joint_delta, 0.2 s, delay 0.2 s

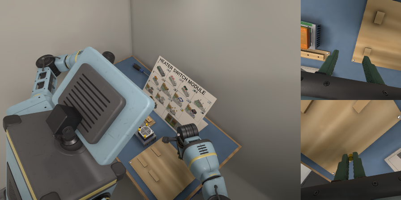R joints 121 38 -98 104 -88 84 -83, 496 -167 65, 1 0 -100, 53 85 1, 11. L joints 113 68 -78 114 93 -99 45, 445 354 127, 1 0 -100, 2 100 0, 55. Torso joints 416. Base. Camera 90 -377 973, 43 48 -76, 77 -64 4

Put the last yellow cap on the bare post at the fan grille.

R527349538455542534606489 L500500501500500500500500 B500500500
